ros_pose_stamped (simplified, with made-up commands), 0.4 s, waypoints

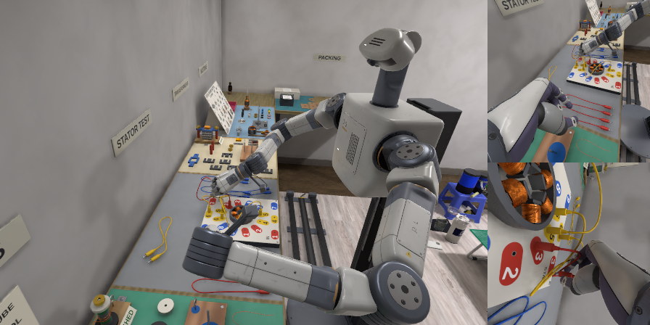R 567 -192 66, 57 -48 -67, 64 77 0, 1, tips 15 36 125, 16 58 126, 7 45 63, -10 43 56, -22 42 51. L 527 294 227, -43 -25 -87, -51 86 0, 8, tips 15 -30 125, 15 -63 125, 6 -43 74, -10 -40 66, -22 -39 60. Base. Camera 550 777 744, -9 -87 -48, -100 9 3
right_pose: {position: {x: 0.5667, y: -0.1916, z: 0.0655}, orientation: {x: 0.310, y: 0.859, z: -0.140, w: 0.382}}
right_gripper: {position: 0.0010}
right_thumb: {thumb_x: 0.0151, thumb_y: 0.0358, thumb_z: 0.1246}
right_index: {index_x: 0.0157, index_y: 0.0584, index_z: 0.1257}
right_middle: {middle_x: 0.0066, middle_y: 0.0451, middle_z: 0.0631}
right_ring: {ring_x: -0.0099, ring_y: 0.0432, ring_z: 0.0561}
right_little: {little_x: -0.0217, little_y: 0.0418, little_z: 0.0509}
left_pose: {position: {x: 0.5268, y: 0.2943, z: 0.2272}, orientation: {x: 0.252, y: -0.933, z: 0.069, w: 0.249}}
left_gripper: {position: 0.0079}
left_thumb: {thumb_x: 0.0147, thumb_y: -0.0303, thumb_z: 0.1247}
left_index: {index_x: 0.0152, index_y: -0.0629, index_z: 0.1254}
left_middle: {middle_x: 0.0065, middle_y: -0.0435, middle_z: 0.0741}
left_ring: {ring_x: -0.0098, ring_y: -0.0402, ring_z: 0.0661}
left_little: {little_x: -0.0216, little_y: -0.0392, little_z: 0.0597}
base: {forward: 0.0000, left: 0.0000, turn_left: 0.000}

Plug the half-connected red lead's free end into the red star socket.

right_pose: {position: {x: 0.5669, y: -0.1930, z: 0.0597}, orientation: {x: 0.319, y: 0.856, z: -0.119, w: 0.390}}
right_gripper: {position: 0.0000}
right_thumb: {thumb_x: 0.0153, thumb_y: 0.0447, thumb_z: 0.1223}
right_index: {index_x: 0.0172, index_y: 0.0487, index_z: 0.1227}
right_middle: {middle_x: 0.0065, middle_y: 0.0452, middle_z: 0.0628}
right_ring: {ring_x: -0.0100, ring_y: 0.0435, ring_z: 0.0559}
right_little: {little_x: -0.0208, little_y: 0.0405, little_z: 0.0520}
left_pose: {position: {x: 0.5268, y: 0.2941, z: 0.2273}, orientation: {x: 0.252, y: -0.933, z: 0.069, w: 0.249}}
left_gripper: {position: 0.0083}
left_thumb: {thumb_x: 0.0154, thumb_y: -0.0302, thumb_z: 0.1249}
left_index: {index_x: 0.0152, index_y: -0.0639, index_z: 0.1257}
left_middle: {middle_x: 0.0063, middle_y: -0.0432, middle_z: 0.0744}
left_ring: {ring_x: -0.0100, ring_y: -0.0399, ring_z: 0.0661}
left_little: {little_x: -0.0211, little_y: -0.0391, little_z: 0.0596}
base: {forward: 0.0000, left: -0.0001, turn_left: 0.000}
